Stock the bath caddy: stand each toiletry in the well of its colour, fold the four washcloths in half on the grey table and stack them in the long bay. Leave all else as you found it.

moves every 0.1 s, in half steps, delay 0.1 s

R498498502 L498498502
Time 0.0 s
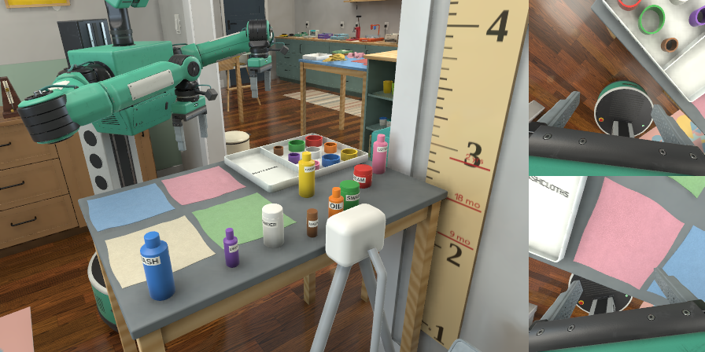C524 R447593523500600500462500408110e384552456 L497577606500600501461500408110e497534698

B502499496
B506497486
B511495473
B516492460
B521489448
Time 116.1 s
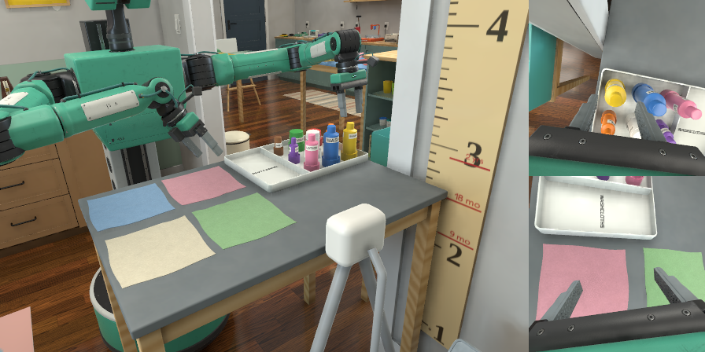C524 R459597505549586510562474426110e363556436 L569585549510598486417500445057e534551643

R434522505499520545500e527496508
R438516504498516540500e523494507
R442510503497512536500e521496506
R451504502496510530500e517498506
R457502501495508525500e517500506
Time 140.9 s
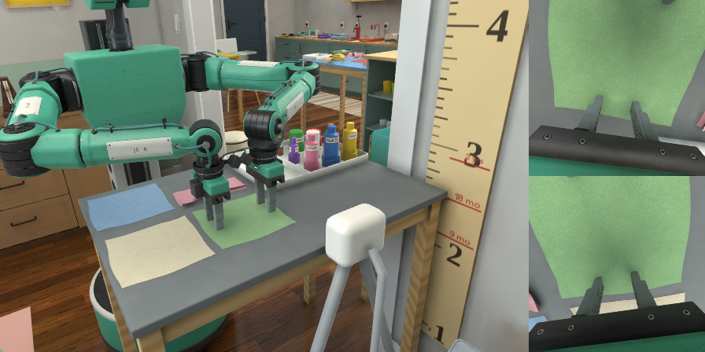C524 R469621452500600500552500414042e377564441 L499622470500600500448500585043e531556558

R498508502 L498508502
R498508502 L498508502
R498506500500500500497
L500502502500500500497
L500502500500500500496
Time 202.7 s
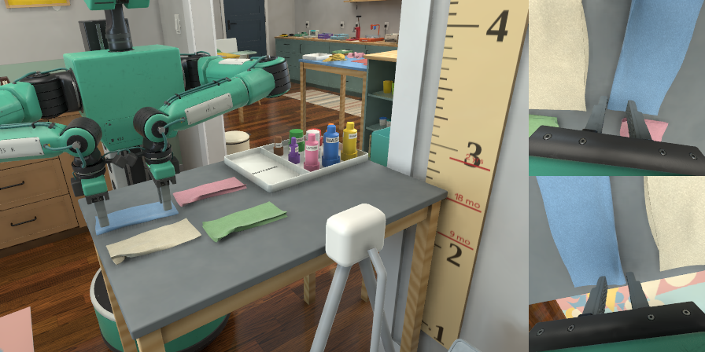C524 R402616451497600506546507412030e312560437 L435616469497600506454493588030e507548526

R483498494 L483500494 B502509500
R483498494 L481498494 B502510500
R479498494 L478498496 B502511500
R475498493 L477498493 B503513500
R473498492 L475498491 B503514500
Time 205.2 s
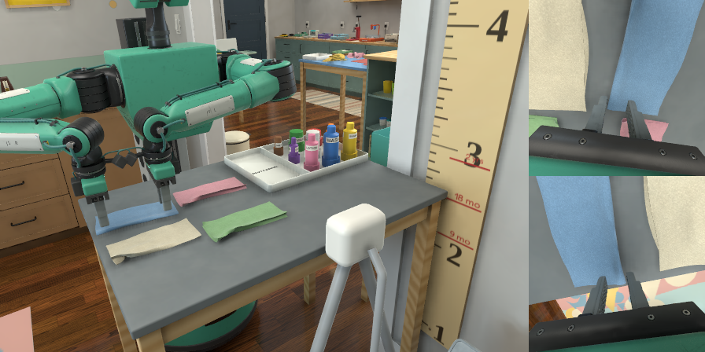C524 R402616451497600506546507411030e312558461 L435617468497600506454493589030e510550522

hold
hold
R502506502 L502506502
R502516502 L501516504
R501520504 L501522504
R501518504 L501520504
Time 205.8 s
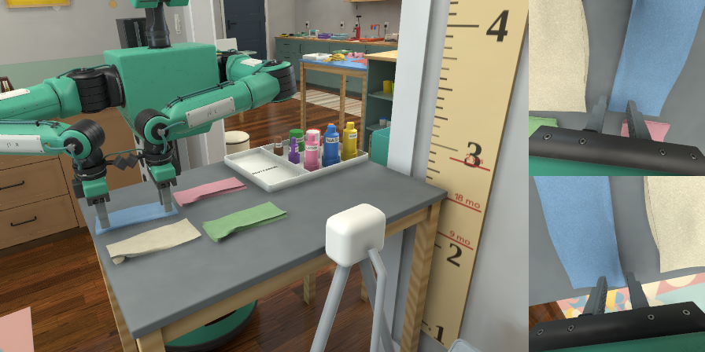C524 R402618451497600506546507411030e312559461 L435618468497600506454493589030e510551522

R502514502 L502516502
R502512502 L502512502
R500510502 L500508502
R500506502 L500506502
R500502502 L500504502
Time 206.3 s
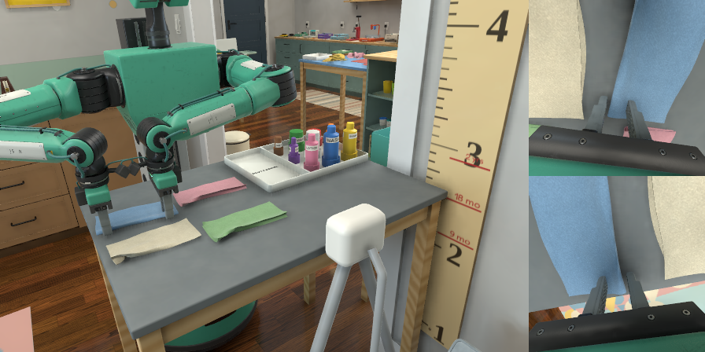C524 R403622451497600506546507411030e312560461 L436623469497600506454493589030e510554522

hold
hold
R499500504500500500496 L499500506500500500496
R499500506500500500492 L498500508500500500492
R498500508 L498500508
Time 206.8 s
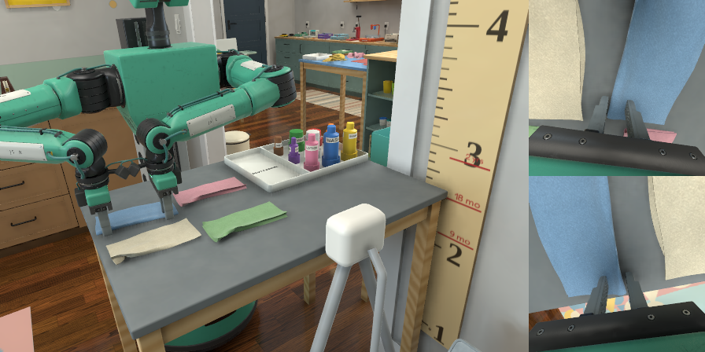C524 R403623451497600506546506411022e312560461 L435623469497600506454493589022e510554522

R498498508500500500495 L499498506500500500496
R498498508 L498498508
R498498508500500500496 L498498508500500500495
R496498507 L499498506
R496498507500500500493 L499500506500500500493
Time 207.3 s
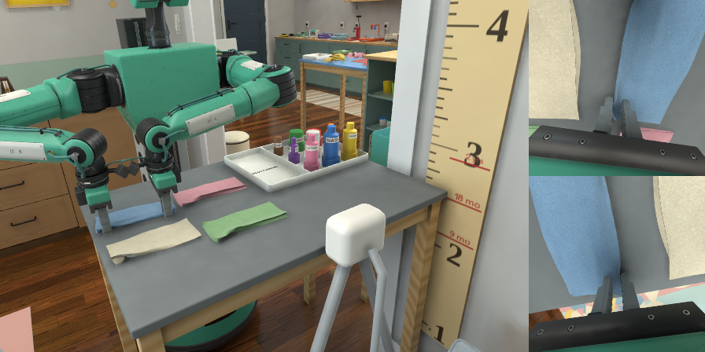C524 R402623453497600506546506411014e312560461 L435623470497600506454493589013e510554522

R496498507500500500493 L496498509500500500493
R496500509 L496500511
R496500507 L498500508
hold
hold
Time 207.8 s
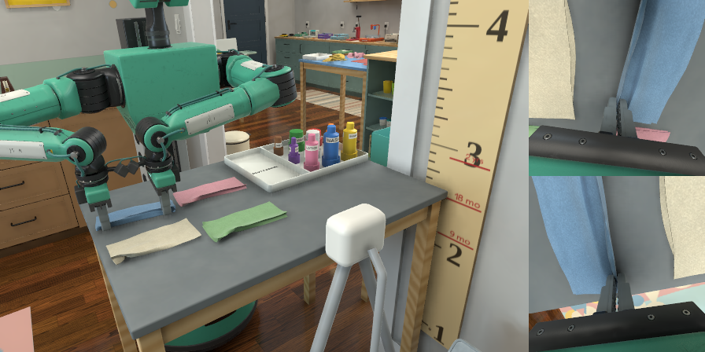C524 R401622454498600506546506411004e311560462 L434623471497600506454493589003e511554522

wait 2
R500494502 L501492504
R500486502 L501486504
R500480502500500500495 L502480502
R499474504 L500474502
R499466506498500500500 L497466505498500500500e502478502
R496458507 L496460507e502474502
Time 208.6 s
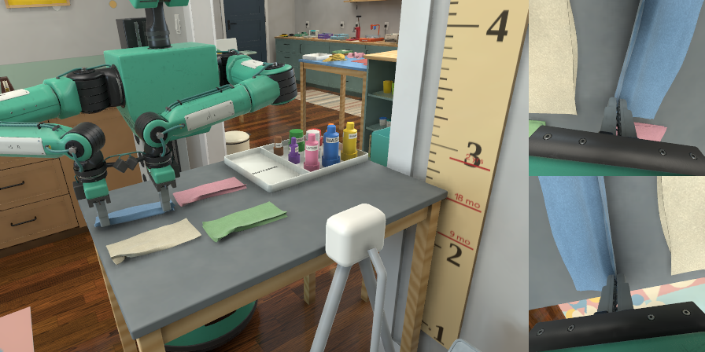C524 R401619454498600506546506411003e310559462 L434620471497600506454493589003e511552522

R496454507496500499500 L496454509498500500500e500470502
R496452507 L496452509496500499500e500472502
R496454509498500500500 L496452509496500497500
R496452509498500500500 L496452507
R496452507496500499500 L496454509498500500500
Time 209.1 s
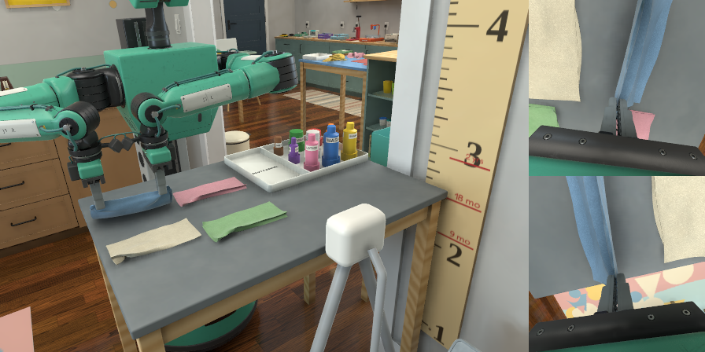C524 R400607456499600504546504411003e309556463 L433608473498600503454496589003e511544523

R496452507 L496452509496500499500
R498452510498500500500 L498452510
R501452515496502499500 L502450511498502498500
R513454527496508497500e511480494 L517454518498510498500
R524458542498516500500 L534458525496516499500e532474521
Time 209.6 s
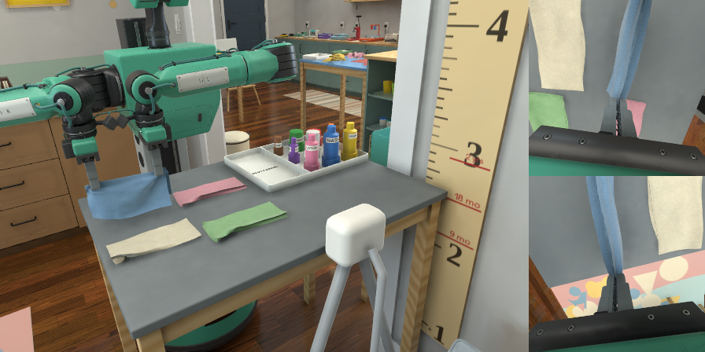C524 R399595458500600501546501411003e308553464 L432596475499600501454498589003e512537524

R542470555498522500500 L553472531498522500500e549484528
R554486566500526500500 L565488534500526500500e559500532
R559496569500530500500 L571496533500530500500e560508535
R561498570500530500500 L571496533500530500500e561508539
R561496572500530500500 L569496532500530500500e559508541
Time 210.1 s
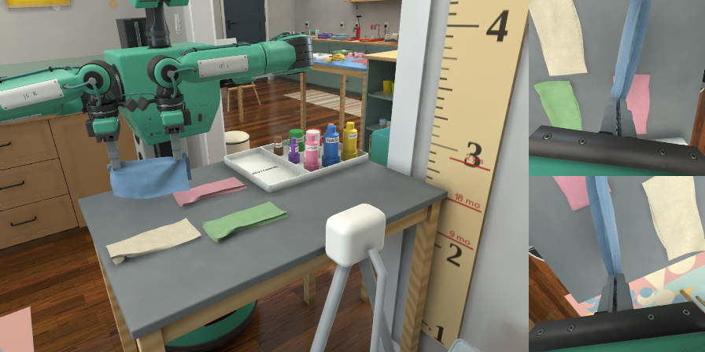C524 R410589472500600499526499403003e320548456 L446590482500600500474500597003e525534532

R563496572502530500500 L569498534500530500500e557510542
R565498572502530500500 L567498534502530498500e554510544
R565498572500532500500 L567498532502530498500e552510545
R565498570500532500500 L565498532500530500500e550512547
R567498571500530498500 L565498534500530500500e551512551
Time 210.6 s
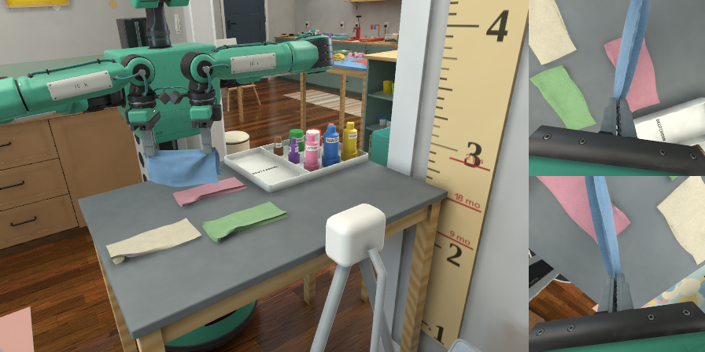C524 R429589493499600499495499400003e353541446 L466589491500600500505500600003e543537547

R569498571500530498500 L563498533500530500500e545510550
R569496571500530500500 L561498533500530498500
R569496571500530500500 L560498535500530498500
R571498572500530498500 L558496534500530500500
R572498570500532498500 L558496534500530500500
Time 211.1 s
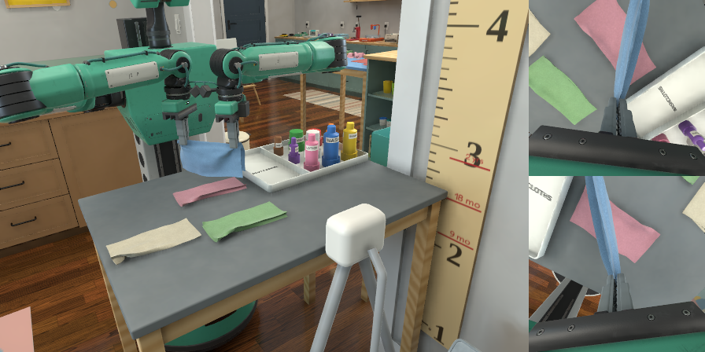C524 R446588509499600499470499405003e379536447 L481589499500600500530500595003e552539558

R572498568500532500500 L556498534500530500500
R574496568500530500500 L554498533500530500500
R576496568500530498500 L554498533500530498500e529504557
R576498567500530498500 L554498535500530498500
R575498564500530498500 L550496535500530500500
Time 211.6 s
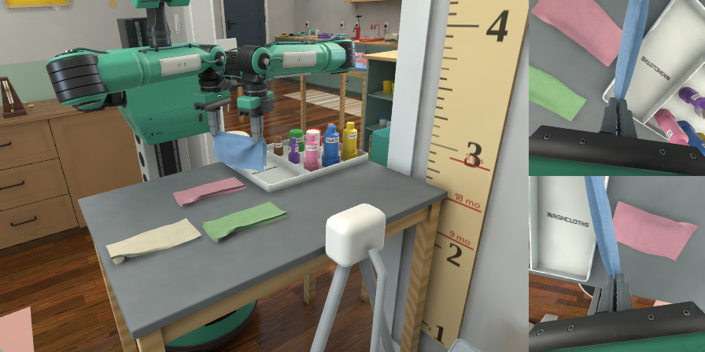C524 R468588530499600499442499418002e413531459 L498589508500600500558500581003e563542577

R577498565500530498500 L550498535500530500500
R579498563500530498500e578486559 L550498537500530500500
R577498561500530498500 L547498538500530500500
R576498558500530498500 L546498536498528498500
R565506550500524498500 L540506533500522498500
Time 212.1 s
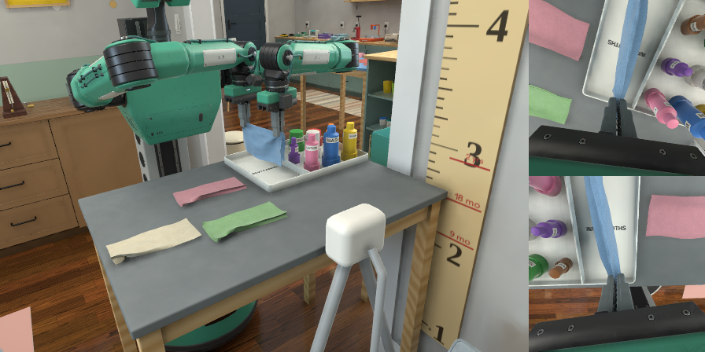C524 R489588547499600500422499438002e435528476 L512589518499600500578500562003e568545593

R552514537500516498500 L533514527500516500500
R534520523500508498500 L525520519500508500500
R522522515 L518522514
R514520509 L512520511
R511516508 L508516510
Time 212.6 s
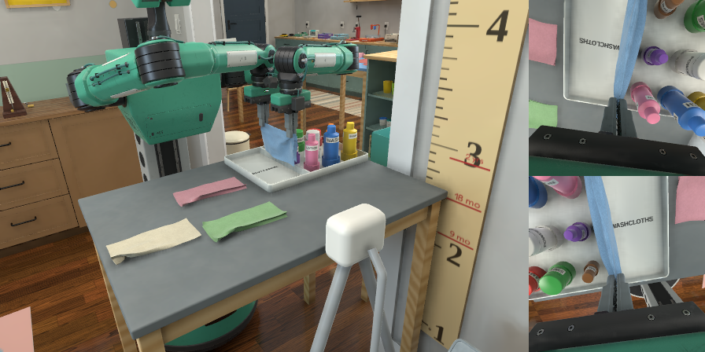C524 R500592555499600500416499446002e442530483 L520593524500600500584500554003e570548601

R503508505 L505508505
R500502502 L500502502e500498502
Le500496500
hold
hold
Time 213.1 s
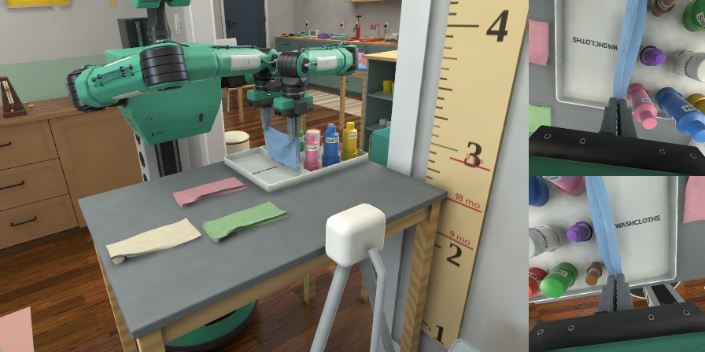C524 R501595556499600500416500446002e443531484 L521596525500600500584500554003e570549603

hold
hold
R496498499 L496498499
L496498497
R496498499
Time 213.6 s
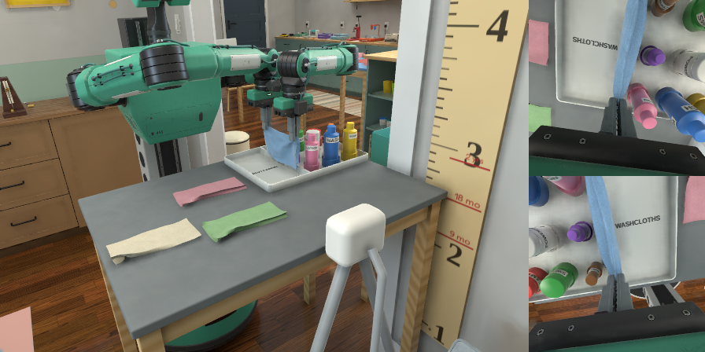C524 R501595556499600500416500446002e443532484 L521596525500600500584500554003e570549603

hold
hold
hold
R496506501 L496506501
R494516499 L494514501
R491518496500502498500 L491518496500502498500
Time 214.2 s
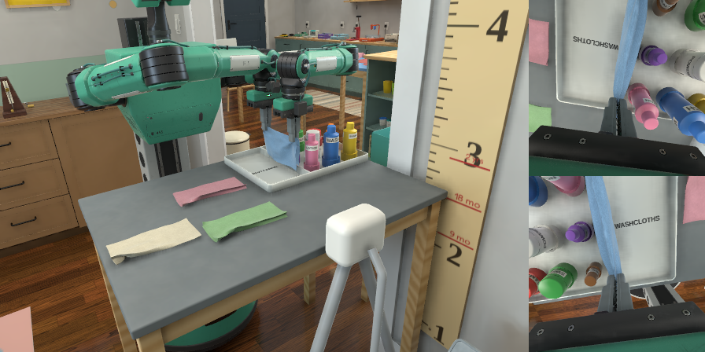C524 R501596556499600500416499446002e443532484 L521597525500600500584500554003e570549603

R485516493501502496500 L485516493501502496500
R480512488503500495500 L480512488503500495500
R474508487503500495500 L476508487503498495500
R473506484503500495500 L473506484503500495500
R474506487503500495500 L472506486504500493500
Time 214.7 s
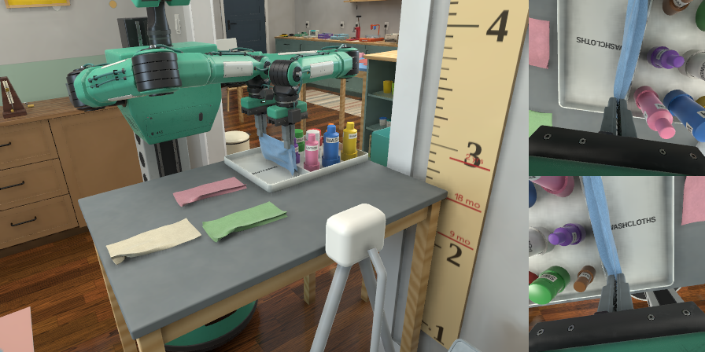C524 R497600553503600502416504446002e440534479 L517601522503600502584496554003e569551597

R474508487505500495500e473506472 L475506485504500493500
R474510487506500493500e471504472 L475508485503500495500e488494459
R475510485504500493500 L474510487505500495500
R474512487504500493500 L474512487506500493500
R476514487505500495500 L476514487504500493500
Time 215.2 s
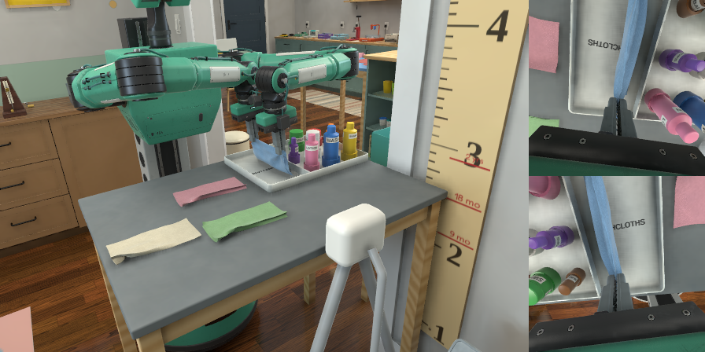C524 R490603549509599506416511446002e433535472 L510603518509599506584489553003e567550586

R476516487505500495500 L478516487503500495500
R478516489504500493500 L478516489503500495500
R480518490504500493500 L478518489504500493500
R480520490504500493500 L480520490504500493500
R482522490506500493500 L482522490504500493500
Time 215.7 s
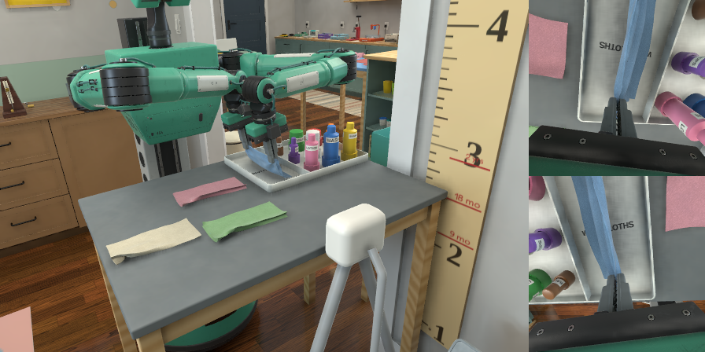C524 R485608545515598510417518447002e426539465 L505608514515598510583482553003e563551575

R483522492505500495500 L486522491504500493500
R485522493503500495500 L485522493506500493500
R487522493504502493500 L487522495505500495500
R489522496504502493500 L489522496503500495500
R491522496503500495500 L491522496504500493500
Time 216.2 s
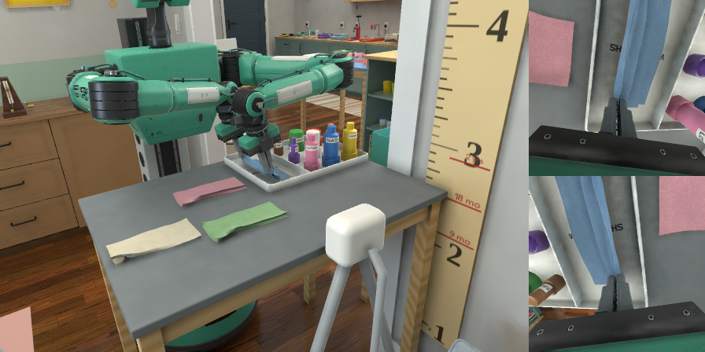C524 R482614543521597513418525448002e420544460 L502615512521597514582475552003e559553567

R491522496503500495500 L491522496504500493500
R490522498503500495500 L493520496503500495500
R492518498503500495500 L493516496
L496510499500500498500
R498502502
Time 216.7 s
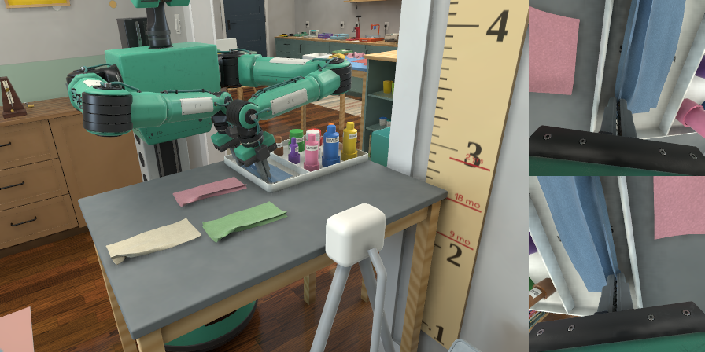C524 R480620542526595516419530449003e416550457 L500621511525595517580470551003e556556562

hold
hold
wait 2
R502496502500500500510 L502496502500500500509
R503494505500500500515 L503494505500500500515
R504494503 L501492504
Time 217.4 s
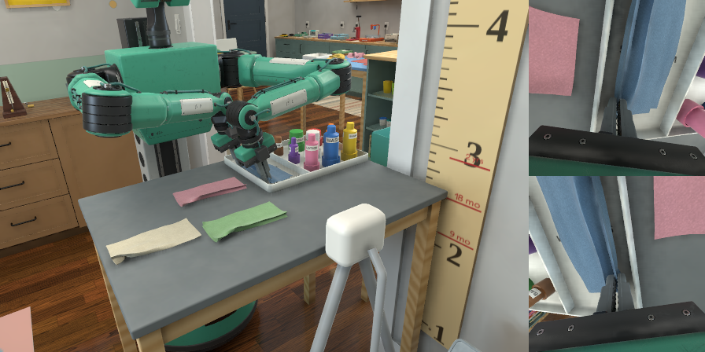C524 R480620542525595516419530449013e416550457 L500621511525595517580470551011e556556562

R502494502 L502494502
R500494502 L500494500
R498494502 L498494502
hold
hold
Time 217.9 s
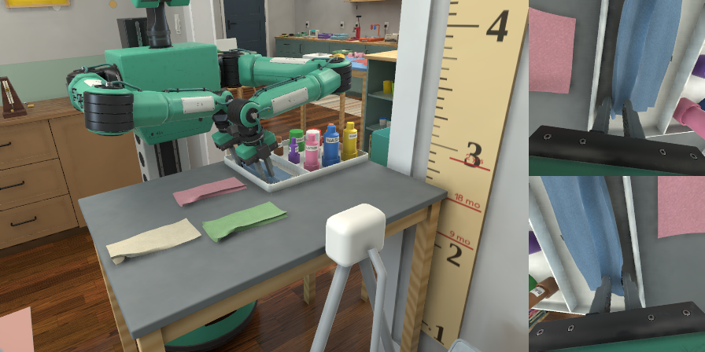C524 R481619543525595516419530449018e417550458 L501619512525595517580470551018e557556563

L500498500
hold
hold
hold
R498492500500500502500 L496492499498500502500
R496484499497500505500e504480503 L494484499497500505500e503490505
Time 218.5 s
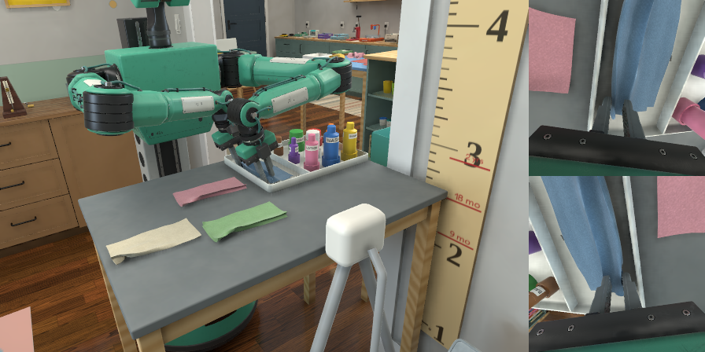C524 R481618543525595516419530449018e417550458 L501619512525595516580470551018e557555563

R494480499494500507500e509474508 L494480499496500507500
R494480499494500507500e505474505 L494478499494500507500
R494480499494500507500e505478505 L494480499494500507500
R496482499494500509500 L496482499494500507500
R502488502494500509500 L502486502494500509500
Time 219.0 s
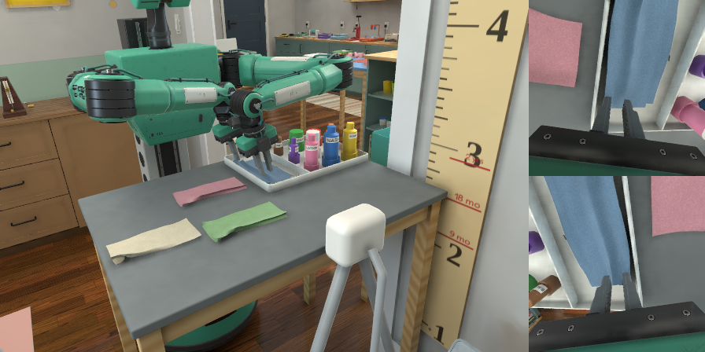C524 R480613542519597512418522448018e419543460 L500614511519597512582477553018e558553565

R509492506494500509500 L509492508494500511500
R513496509494500511500 L512496511494500511500
R514498513494500511500 L514498511494500509500
R514500513494500511500 L514500511494500509500
R514500511492500509500 L514500513492500511500
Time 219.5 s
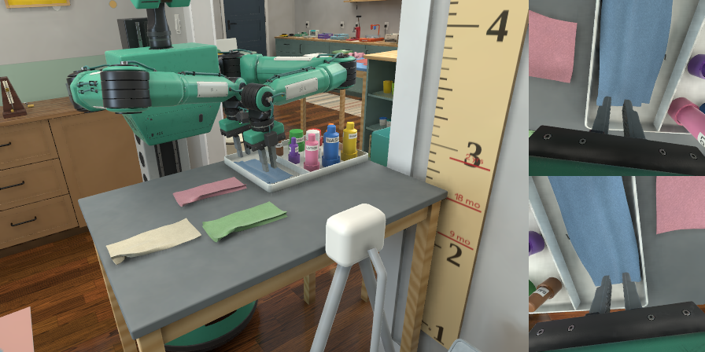C524 R483612544509599506416511447018e426540465 L503613513510599507584488554018e563554574

R516500511492500509500 L516500513492500511500
R516500511494500511500 L516498511494500511500
R511498508494500509500 L513498509494500509500
R507498506497500505500 L509500506497500505500
R503498505
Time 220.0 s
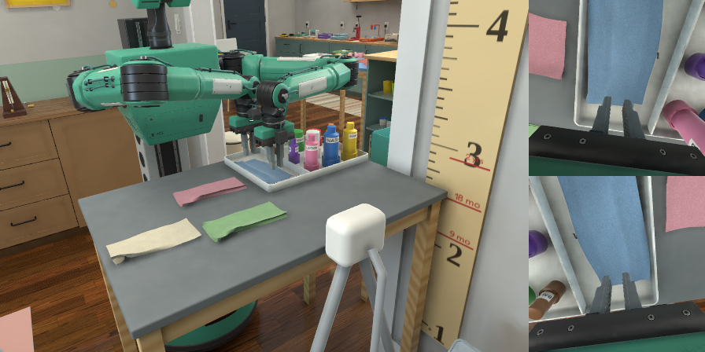C524 R487613547500600500416500446018e434539472 L507613516501600500584499554018e567557586

L498498502500500502500
R498498500498500500500
hold
R498500502 L498500502
R496508499 L496508499
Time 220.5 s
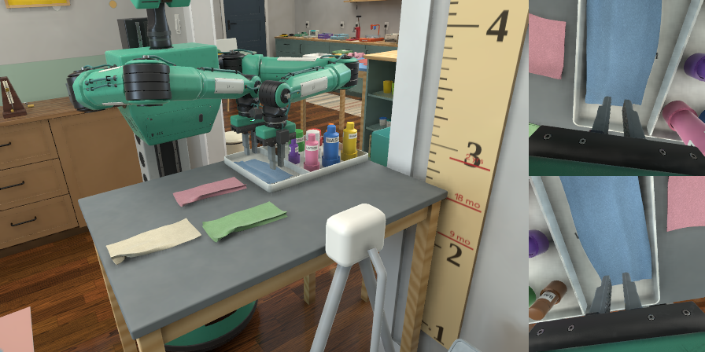C524 R488613547500600499416499446018e435539473 L508613516499600500584501554018e567557587

R494518499 L496518499
R494524499 L496524499
R496524499 L496524499
R496522501 L496520499
R496518501 L496516499
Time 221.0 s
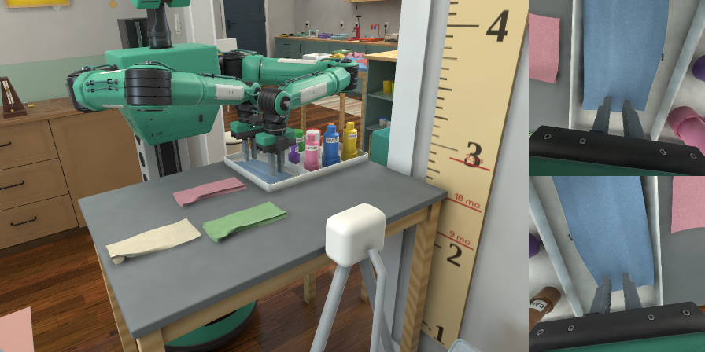C524 R487618546500600499416499447018e436542473 L507619516499600500584500554018e567560587

R496514499 L496512499e498502498
R498510500 L498510500e498500498
hold
L498502502
hold
